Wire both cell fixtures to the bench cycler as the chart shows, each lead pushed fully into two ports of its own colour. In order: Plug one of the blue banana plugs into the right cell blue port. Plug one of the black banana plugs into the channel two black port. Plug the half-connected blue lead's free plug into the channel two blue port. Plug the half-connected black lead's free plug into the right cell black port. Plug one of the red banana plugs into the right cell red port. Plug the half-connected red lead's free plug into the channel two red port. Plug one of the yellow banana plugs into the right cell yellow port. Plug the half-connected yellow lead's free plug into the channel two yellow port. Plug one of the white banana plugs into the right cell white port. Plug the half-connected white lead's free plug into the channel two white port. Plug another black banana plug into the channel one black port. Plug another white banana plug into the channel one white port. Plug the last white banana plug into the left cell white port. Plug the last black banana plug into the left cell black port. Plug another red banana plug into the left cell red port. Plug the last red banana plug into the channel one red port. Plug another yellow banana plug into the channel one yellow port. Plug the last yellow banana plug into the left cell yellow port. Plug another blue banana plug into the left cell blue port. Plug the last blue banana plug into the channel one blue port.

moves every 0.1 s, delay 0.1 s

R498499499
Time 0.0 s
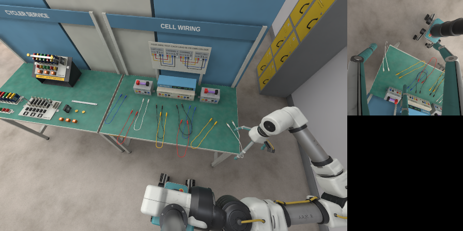C562 R596701311500600500402500519175t500404700i583548700m417548700e644649240

B501495501
B502484505
B504470509
B506461511
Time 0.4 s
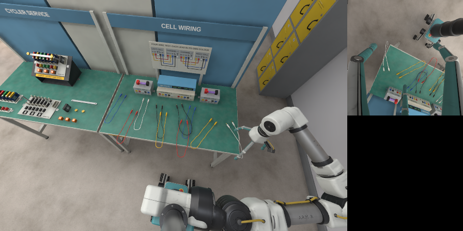C562 R598700311500600500402500518175t500404700i583548700m417548700e647649238

B506461511
B504471509
B502487505
hold
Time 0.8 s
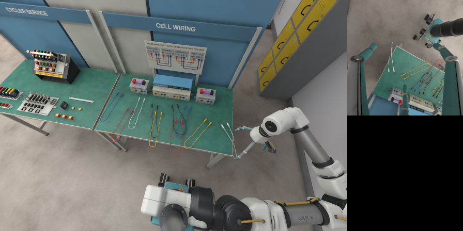C562 R596702311499600500402499519175t500404700i583548700m417548700e640649238

hold
R487495502
hold
hold
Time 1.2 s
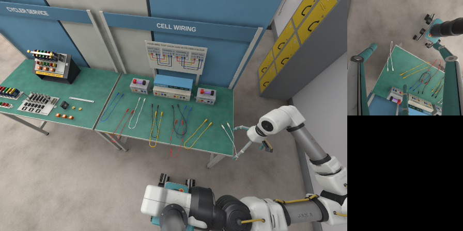C562 R594700311500600500402500518175t500404700i583548700m417548700e644648241

hold
hold
hold
hold
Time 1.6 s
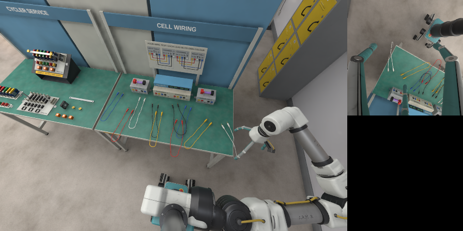C562 R597701311500600500402500519175t500404700i583548700m417548700e644649239

hold
R497499499 B500500500
R498502499e500505496
R499507499e501514496
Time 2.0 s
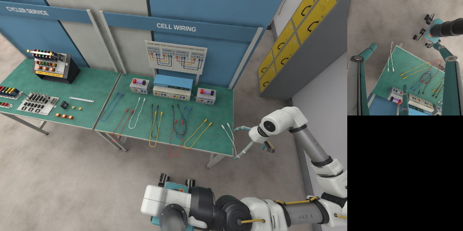C562 R596701311500600500402500519175t500404700i583548700m417548700e644649240

R499513499e501523497
R499520499e501530498
R499526499e501535498
R499531499e501537497
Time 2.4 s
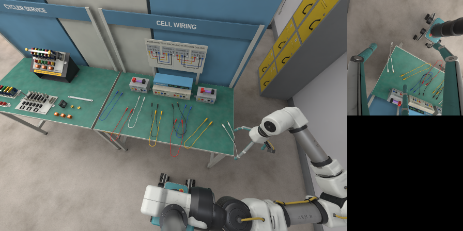C562 R596700310500600500402500519175t500404700i583548700m417548700e644649240

R498535499e501538497
R498532499e501536497
R498530500e501535497
R499528500e501533497
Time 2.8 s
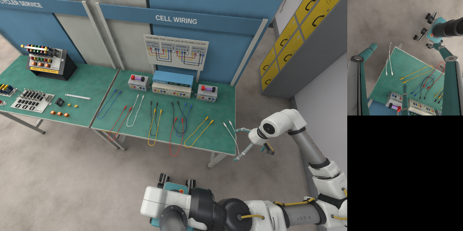C562 R596702309500600500402500519175t500404700i583548700m417548700e644652239

R499528499e501533498
R499528499e501533497
R498528499e501533498
R498529499e501533498
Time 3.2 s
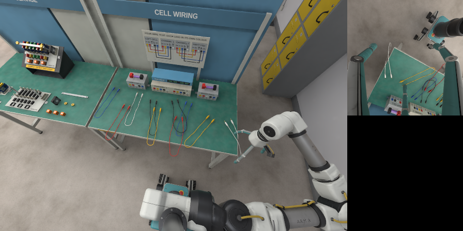C562 R596703306500600500402500519175t500404700i583548700m417548700e644653236

R498528499e501532499
R499527500e501532498
R499527500e501531498
R498527499e501531498
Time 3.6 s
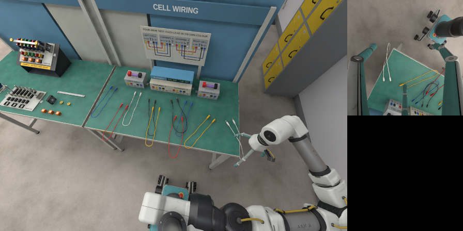C562 R595703301500600500402500519175t500404700i583548700m417548700e643655232

R498527499e501531498
R498524499e501529498
R499520499e501525498
R499515499e501523500
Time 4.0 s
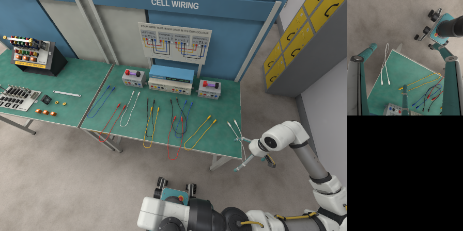C562 R594703295500600500402500519175t500404700i583548700m417548700e642657227

R498508499e502518498
Re501512499
R498499499
hold
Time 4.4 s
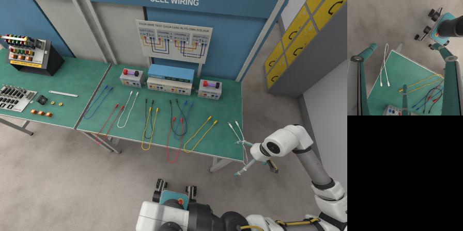C562 R593700290500600500402500519175t500404700i583548700m417548700e642658223

hold
hold
R487500515502494497500t500503500i497499500m503499500
R475501529504487494500t500509500i492496500m508496500e495511546
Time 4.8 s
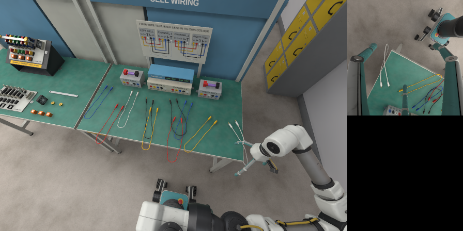C562 R593700290500600500402500519175t500404700i583548700m417548700e642658223

R465501542506482492500t500512500i490494500m510494500e491505562
R463502545506481491500t500511500i491494500m509494500e489493559
R463501544507481490500t500511500i491494500m509494500e488483553
R463501543507481490500t500511500i491495500m509495500e486477549
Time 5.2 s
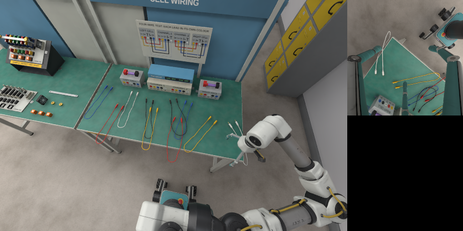C562 R582701304508599507400508499150t500419700i571541700m429541700e639660242

R464501544507481491500t500511500i490495500m509495500e484473545
R464501543506481491500t500511500i490495500m510495500e483476543
R465502543506481491500t500511500i490494500m510495500e481484542
R466502541506482492500t500511500i491494500m510494500e478490540
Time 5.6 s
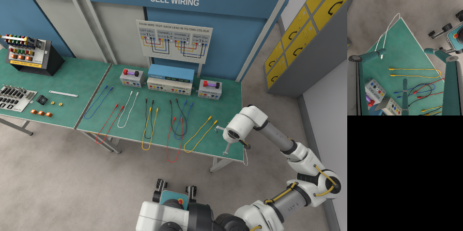C562 R571702320517597517405520478120t500434700i558534700m442534700e633652260

R476501529505487494500t500511500i490494500m510494500e485497526
R487499514t500511500i490494500m510494500
Rt500511500i490494500m510494500
R499499499t500512500i490494500m510494500
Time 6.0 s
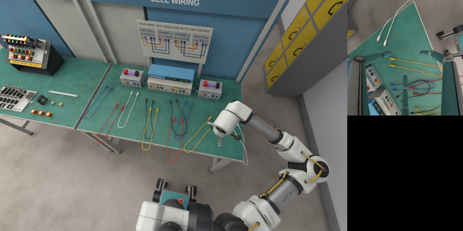C562 R565702329520595524410528466090t500449700i545526700m455526700e627649272

Rt500512500i490494500m510494500
Rt500512500i489494500m510494500
Rt500512500i489494500m511494500
R498498498t500513500i489494500m511494500
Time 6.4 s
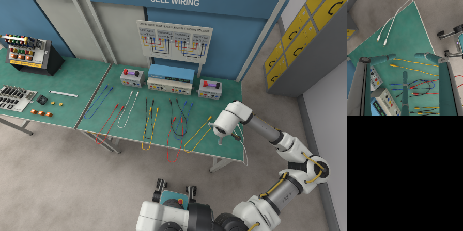C562 R564702329520595524410528466059t500465700i531518700m468518700e627649272

R497498498t500513500i489494500m511494500
Rt500513500i489494500m511493500
Rt500506500i495497500m510494500
Rt500504500i495497500m505497500
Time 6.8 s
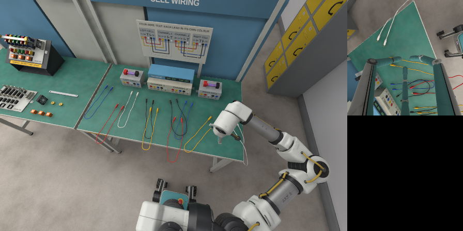C562 R564702329520595524410528466026t500483700i517510700m482510700e627649272

Rt500504499i495497499m504498499
Rt500501500i497498500m501500500
R498499501500499500500
R493500507501497500500
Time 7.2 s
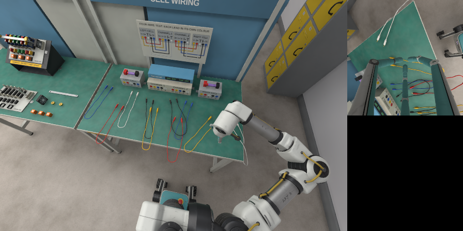C562 R564702329520595524410528466017t500486700i513508700m487508700e627649272

R485502520502493499500e494497510
R474504536504487498500e486493520
R463506552506481496500e477488530
R453507563508475494500e468486537
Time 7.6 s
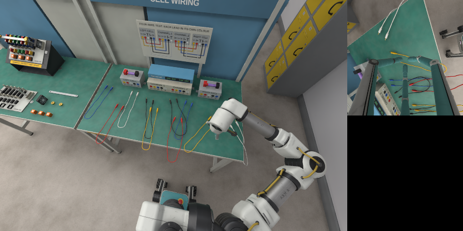C562 R558703337518594528414530458018t500485700i513508700m487508700e624648276

R447508571510471491500e460482541
R443507576512468488500e455479541
R442506576514467485500e452480539
R443503573514467483500e451480535
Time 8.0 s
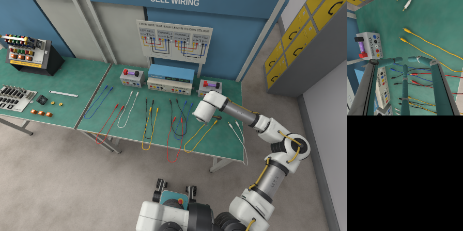C562 R541706362516588544436544436018t500485700i513508700m487508700e610642290

R448501566514468482500e452479529
R454499556513472482500e457481523
R463497544511477484500e464485517
R473497531508483488500e475490511
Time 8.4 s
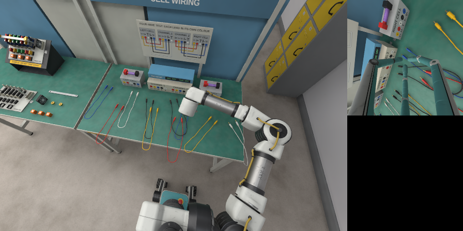C562 R525706383515579560468561428018t500485700i513508700m487508700e593634301

R484497518505490493500
hold
hold
R499498499
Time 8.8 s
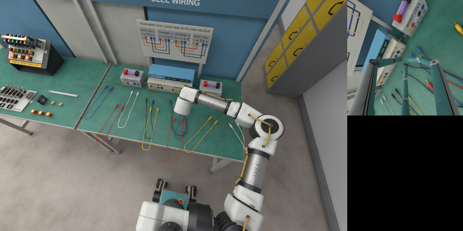C562 R519705392514572568486569429018t500485700i513508700m487508700e586631304

hold
hold
R497519505506504499500
R495539511511508497500
R492555514514511496500
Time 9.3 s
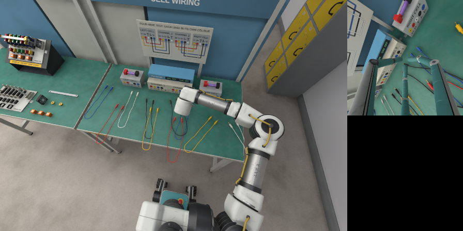C562 R519706393514571569486570430018t500485700i513508700m487508700e585632304

R492555515513511496500
R493549511509508497500e470533515
R496544508e479529510
R497540507e486526506
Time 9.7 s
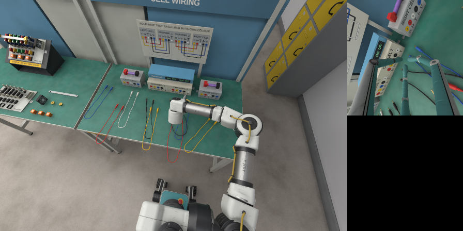C562 R517724398525560576481580443018t500485700i513508700m487508700e574644311

R498537505501500500500e491525504
R498525504
R499513501
hold
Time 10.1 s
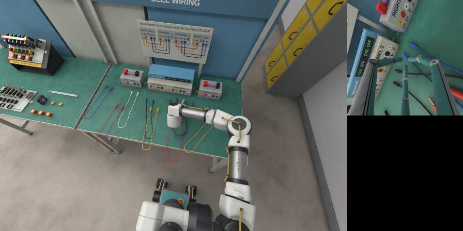C562 R517737400527559576481581444018t500485700i513508700m487508700e570652312

hold
hold
R502499509500501500500
R505499517500502500500
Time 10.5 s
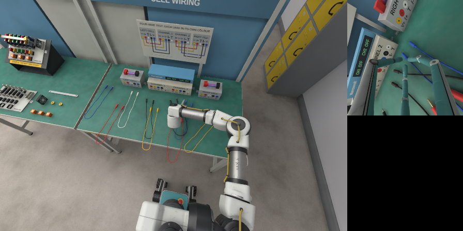C562 R517738401526559577481581445018t500485700i513508700m487508700e570652312

R506506519
R504514513
R502517506
R501515503
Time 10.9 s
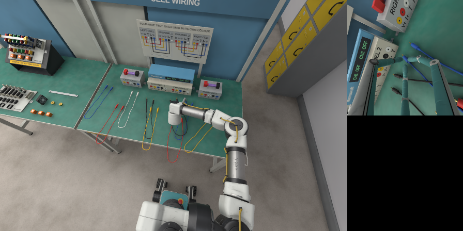C562 R519741406528559576480581445018t500485700i513508700m487508700e568655313

R500508502
hold
hold
Ri500503500
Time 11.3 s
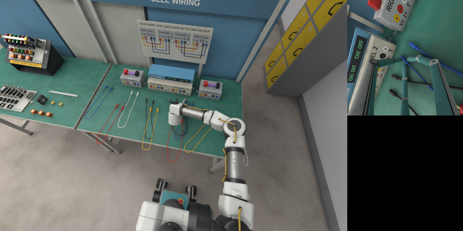C562 R519743408528559576480581445016t500485700i513505699m488506699e567657313

Ri500504500m499504500
Rt500504500i497502501m502501501
Rt500503499i497501500m503500500
Rt500503498i496500499m504500499
Rt500503499i496500499m504500499
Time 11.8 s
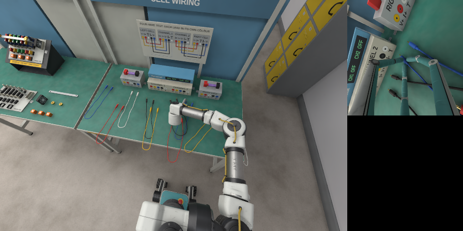C562 R519744408528559576480581445011t500488699i511504699m489504699e567657313

hold
hold
hold
hold
hold
